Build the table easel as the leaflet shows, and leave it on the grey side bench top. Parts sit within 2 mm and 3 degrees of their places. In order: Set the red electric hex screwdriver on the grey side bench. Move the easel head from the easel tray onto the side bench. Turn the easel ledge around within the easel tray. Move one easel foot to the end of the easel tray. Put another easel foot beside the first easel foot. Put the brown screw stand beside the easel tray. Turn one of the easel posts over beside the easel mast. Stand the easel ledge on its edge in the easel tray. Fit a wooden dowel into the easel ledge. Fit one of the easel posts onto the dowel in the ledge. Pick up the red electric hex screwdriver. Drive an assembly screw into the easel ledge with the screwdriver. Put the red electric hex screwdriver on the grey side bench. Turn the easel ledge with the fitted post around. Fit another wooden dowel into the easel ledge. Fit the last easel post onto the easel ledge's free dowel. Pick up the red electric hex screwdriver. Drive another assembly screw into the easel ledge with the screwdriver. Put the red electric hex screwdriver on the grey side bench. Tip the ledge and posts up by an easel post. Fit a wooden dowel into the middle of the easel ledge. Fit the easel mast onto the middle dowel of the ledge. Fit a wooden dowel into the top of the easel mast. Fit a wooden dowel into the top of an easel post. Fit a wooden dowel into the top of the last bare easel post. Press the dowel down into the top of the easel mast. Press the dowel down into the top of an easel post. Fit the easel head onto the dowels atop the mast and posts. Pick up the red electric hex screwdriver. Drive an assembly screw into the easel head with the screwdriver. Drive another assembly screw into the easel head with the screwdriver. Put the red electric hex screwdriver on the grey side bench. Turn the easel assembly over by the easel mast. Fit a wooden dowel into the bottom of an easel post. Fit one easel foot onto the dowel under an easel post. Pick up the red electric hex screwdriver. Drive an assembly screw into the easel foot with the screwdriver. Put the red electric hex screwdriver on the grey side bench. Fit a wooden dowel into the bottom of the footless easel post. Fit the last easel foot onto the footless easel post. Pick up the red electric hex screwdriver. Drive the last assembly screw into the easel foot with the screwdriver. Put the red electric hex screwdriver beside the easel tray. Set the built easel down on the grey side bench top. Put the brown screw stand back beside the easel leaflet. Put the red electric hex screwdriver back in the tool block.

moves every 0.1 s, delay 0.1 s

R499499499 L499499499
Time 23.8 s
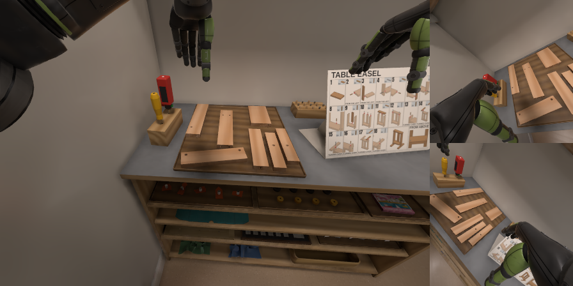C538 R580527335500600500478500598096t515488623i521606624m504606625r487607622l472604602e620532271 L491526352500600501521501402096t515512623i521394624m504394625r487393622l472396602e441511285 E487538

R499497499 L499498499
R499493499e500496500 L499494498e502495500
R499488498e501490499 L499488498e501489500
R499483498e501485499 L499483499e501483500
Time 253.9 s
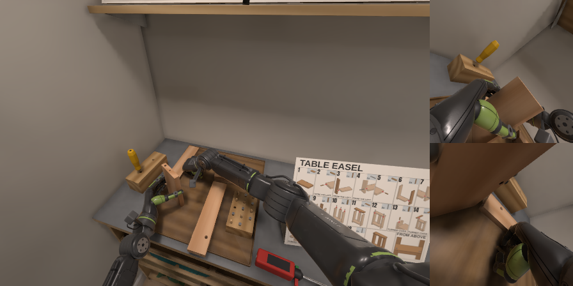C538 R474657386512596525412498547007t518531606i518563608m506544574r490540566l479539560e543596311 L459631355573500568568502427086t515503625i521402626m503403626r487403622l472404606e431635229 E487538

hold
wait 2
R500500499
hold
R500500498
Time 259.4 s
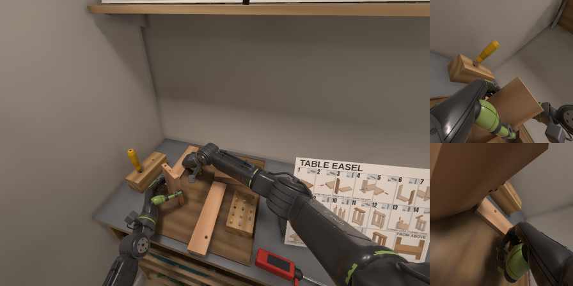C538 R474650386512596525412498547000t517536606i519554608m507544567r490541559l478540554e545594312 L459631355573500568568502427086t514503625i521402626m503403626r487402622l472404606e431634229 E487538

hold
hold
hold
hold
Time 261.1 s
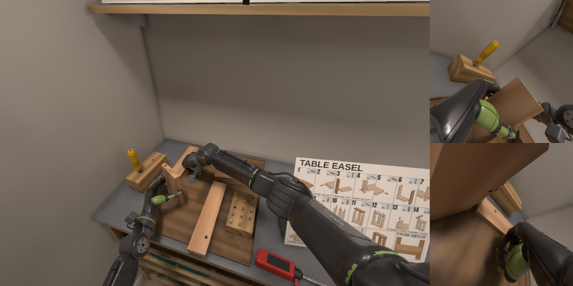C538 R474650386512596525412498547000t517536606i519554608m507544567r490541559l478540554e545594312 L459631355573500568568502427086t514503625i521402626m503403626r487403622l472404606e431634229 E487538

R500479498
R499471497498500502500
R496467494496501504500
R492464489492503507500
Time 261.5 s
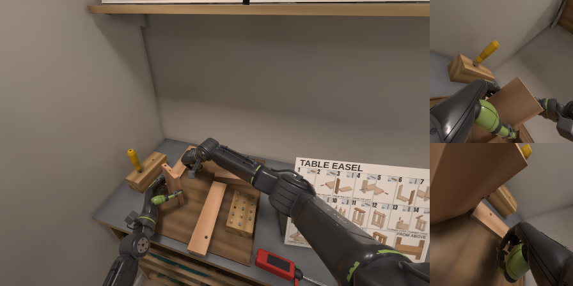C538 R473641385510597523412497547000t517536606i519554608m507544567r490541559l478540554e548591314 L459631355573500568568502427086t514503625i521402626m503403626r487403622l472404606e431634229 E487538

R489462484489504510500
R487462482488504512500
R487463482487504512500
R488467484486503512500e500492503
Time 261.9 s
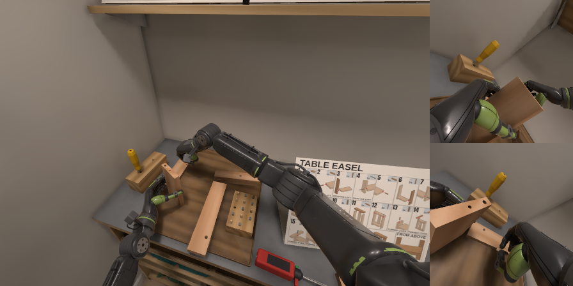C538 R468625378495600507415492553000t517536606i519554608m507544567r490541559l478540554e549589315 L459631355573500568568502427086t514503625i521402626m503403626r487403622l472404606e431634229 E487538

R489471486487503512500
R491476488487504512500
R492480489486504513500
R494483490486504513500t501502499i501497498m500500501r500500501l501500501
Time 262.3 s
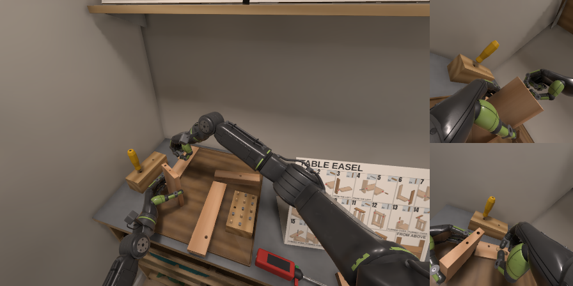C538 R462613372477597488420488559000t517536606i519554608m507544567r490541559l478540554e550588316 L459631355573500568568502427086t514503625i521402626m503403626r487403622l472404606e431634229 E487538

R495486492486504513500
R495489493487504513500
R496492494487504513500
R497494495487504513500
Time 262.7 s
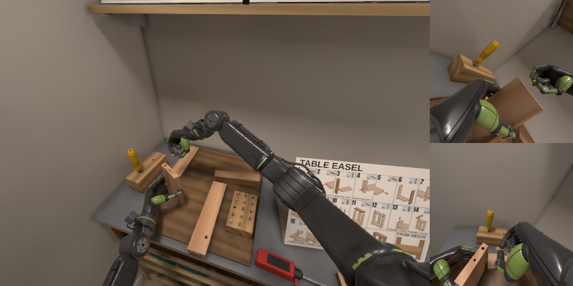C538 R459607368457586471427486566000t518536606i519554607m507544568r490541560l479540555e550591314 L459631355573500568568502427086t514503625i521402626m503403626r487403622l472404606e431635229 E487538

R497495495486504512500
R497496495486504512500
R497497495487505513500
R497497496487505513500
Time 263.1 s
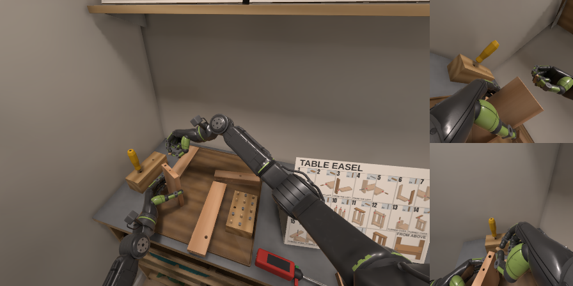C538 R457605366440568458433488574000t518536606i519554607m506544568r490541560l479540555e549596311 L459631355573500568568502427086t514503625i521402626m503403626r487403622l472404606e431635229 E487538

R497497495486504513500
R497497495486504513500
R497497495487504513500
R497497495487504513500
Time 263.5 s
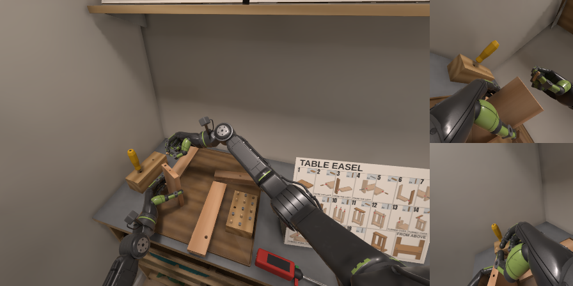C538 R455603365426545450441491580000t518536606i519554607m506544568r490541560l479540555e548602308 L459631355573500568568502427086t514503625i521402626m503403626r487403622l472404606e431635229 E487538

R496498494487504513500
R496498494486504513500
R496497494486504513500
R496498494487504512500
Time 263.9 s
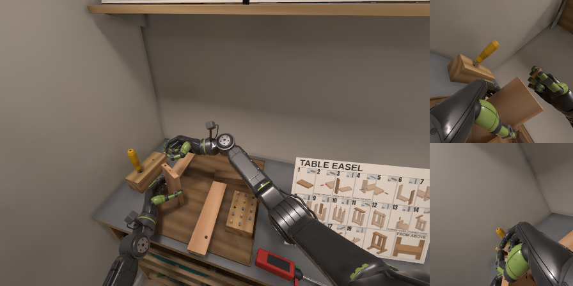C538 R453601363417519448447497585000t518536606i519554607m507544568r490541560l479540555e546609302 L459631355573500568568502427086t514503625i521402626m503403626r487403622l472404606e431635229 E487538

R496499494488504512500
R497505495490503510500
R499512496493502506500e496507492
R499512497497501503500
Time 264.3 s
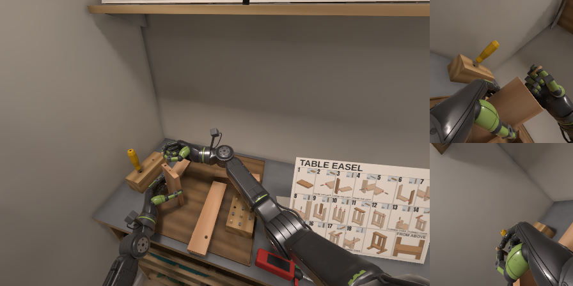C538 R452602361413497451451503587000t518536606i519554607m506544568r490541560l479540555e543614297 L459631355573500568568502427086t514503625i521402626m503403626r487403622l472404606e431634229 E487538

R500507499
R501503499500500500500
R501500498
hold
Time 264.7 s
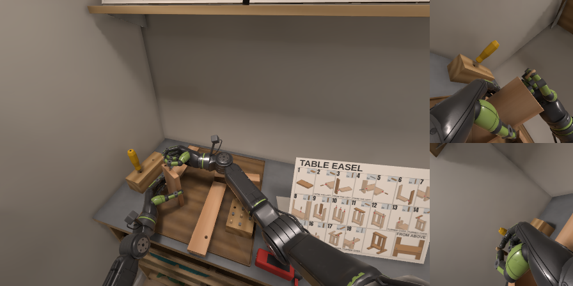C538 R452606361413495452452504587000t518536606i519554607m506544568r490541560l479540555e543614296 L459632355573500568568502427086t514503625i521402626m503403626r487403622l472404606e431634229 E487538

hold
hold
R500502499500500502500
R500504498500500504500
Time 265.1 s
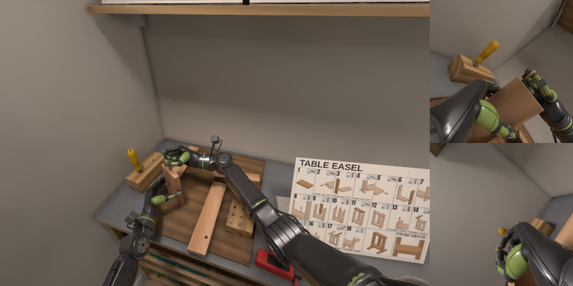C538 R452606361413494452452503587000t518536606i519554607m506544568r490541560l479540555e542615296 L459632355573500568568502427086t514503625i521402626m503403626r487403622l472404606e431634229 E487538

R500504497500500504500
R500502498500500503500
hold
hold
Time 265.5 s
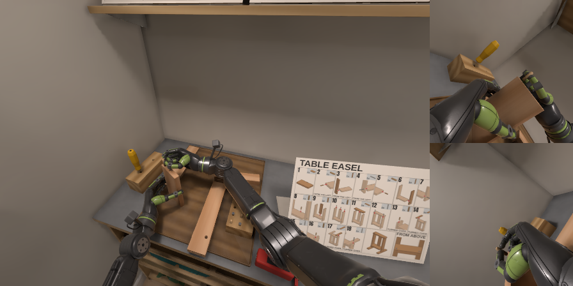C538 R451607361413490452451501587000t518536606i519554607m506544568r490541560l479540555e541615295 L459632355573500568568502427086t514503625i521402626m503403626r487403622l472404606e431634229 E487538

R501499499
hold
hold
hold
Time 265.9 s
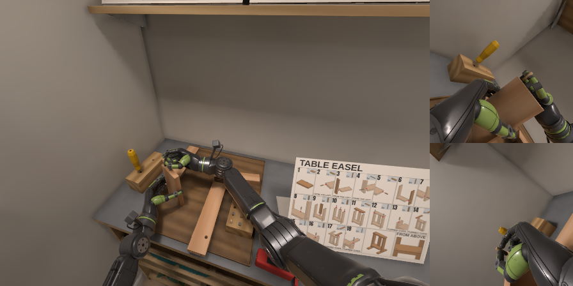C538 R452608361413490452451501587000t518536606i519554607m506544568r490541560l479540555e541615295 L459632355573500568568502427086t514503625i521402626m503403626r487403622l472404606e431634229 E487538

hold
hold
hold
R500499499501500501500
R500500499500500503500
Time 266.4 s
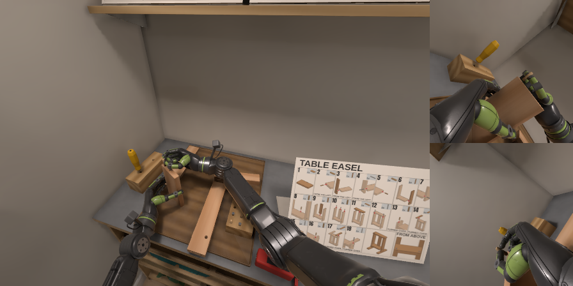C538 R452608361413490452451501587000t518536606i519554607m506544568r490541560l479540555e540615295 L459632355573500568568502427086t514503625i521402626m503403626r487403622l472404606e431634229 E487538

R500501499
R501502499
R501501499
R501501499
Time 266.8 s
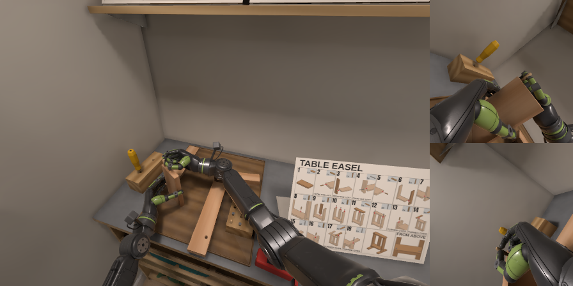C538 R452608361413488452451500587000t518536606i519554607m506544568r490541560l479540555e539615295 L459632355573500568568502427086t514503625i521402626m503403626r487403622l472404606e431634229 E487538

R501501499
R501501499
R500501499
R501498499
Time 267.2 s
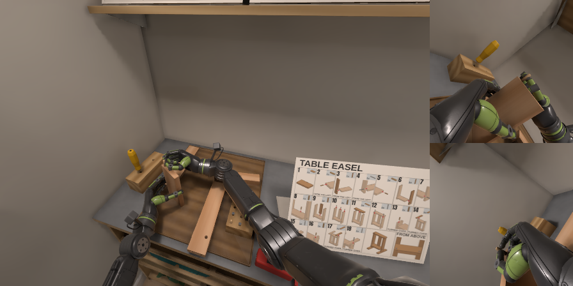C538 R452609361413488452451500587000t518536606i519554607m506544568r490541560l479540555e539615295 L459632355573500568568502427086t514503625i521402626m503403626r487403622l472404606e431634229 E487538

R501497499
hold
hold
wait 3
R500499498
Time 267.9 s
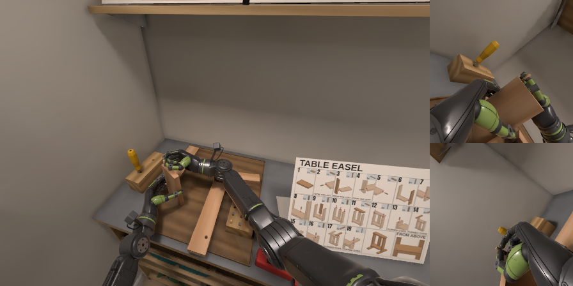C538 R452609361413488452451500587000t518536606i519554607m506544568r490541560l479540555e539615295 L459631355573500568568502427086t514503625i521402626m503403626r487403622l472404606e431634229 E487538

R500500498
hold
R501500499
R501501499
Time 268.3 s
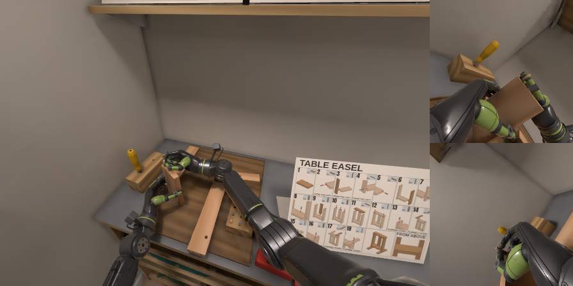C538 R452609361413488452451500587000t518536606i519554607m506544568r490541560l479540555e539616295 L459632355573500568568502427086t514503625i521402626m503403626r487403622l472404606e431634229 E487538

hold
hold
hold
R500500499
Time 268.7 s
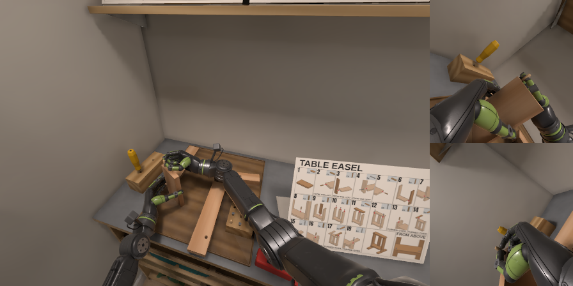C538 R452610361413488452451500587000t518536606i519554607m506544568r490541560l479540555e539616295 L459632355573500568568502427086t514503625i521402626m503403626r487403622l472404606e431634229 E487538

R500500499
R501501499
hold
hold
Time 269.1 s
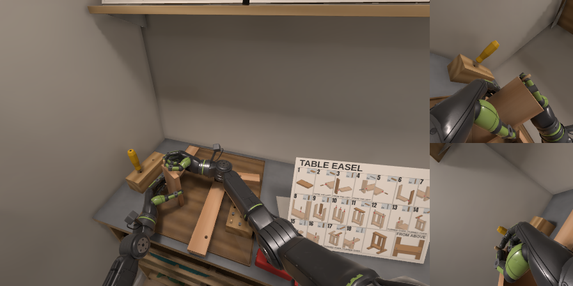C538 R452610361413488452451500587000t519536606i519554607m506544568r490541560l479540555e539615295 L459632355573500568568502427086t514503625i521402626m503403626r487403622l472404606e431634230 E487538

R500500499t499504499
Ri500497499m500500499r500500499l500500499
Rt499504498m500501498r500501498
Rt499505497i500496498l500501498
Rt499502499i500498499r500500499l500500499
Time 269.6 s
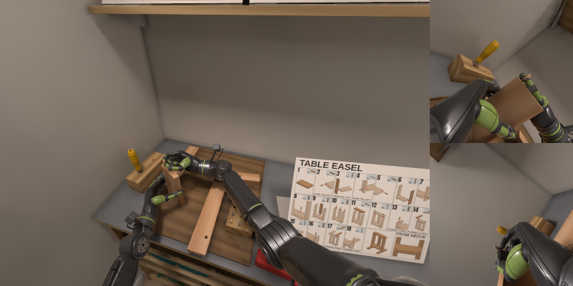C538 R451611361413488452451500587000t519536607i519554608m507545566r490542559l478541553e539615295 L458632355573500568568502427086t514503625i521402626m503402626r487403622l472404606e431634230 E487538

Rt500500501i501500500m500499501r500499501l500500501
Rt500498500i500502500
Rt500496501i500504500
Rt499496500m500500501
hold
Ri500501500
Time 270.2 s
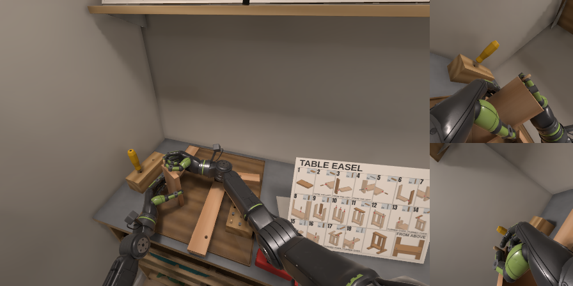C538 R451611361413488452451500587003t520533607i519558608m507544567r490541560l478541554e539615295 L459632355573500568568502427086t514503625i521402626m503403626r487403622l472404606e431634229 E487538

Rt499498500
Rt498494500i499506500m500500503r500500502l501499502
Rt497493499i499506500m500500505r500498503l501498503
Rt496494499i499505500m500500505r500498503l500499504
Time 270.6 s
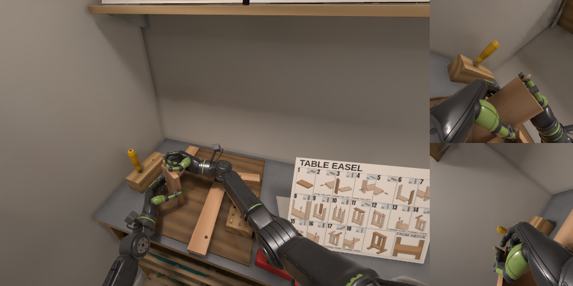C538 R451611361413488452451500587008t520529606i519561608m507543569r490541561l479540556e539615295 L459632355573500568568502427086t514503625i521402626m503403626r487403622l472404606e431634229 E487538

Rr500499503l500500502
R502499499t496497500i499502500m500500502l500500502
R505499501
R508498503r500501501 Lr501505500
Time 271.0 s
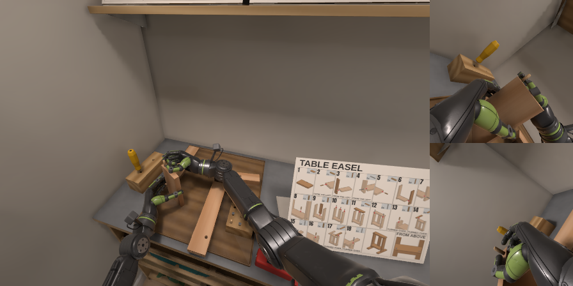C538 R452610361413488452451500587015t518525605i517565608m507543574r490539565l479539559e539615295 L459632355573500568568502427086t514503625i521402626m503403626r487403622l472404606e431634230 E487538

R511496504t497500500r500501501
R513493505
R513490506t499501500
R510490504t502504500
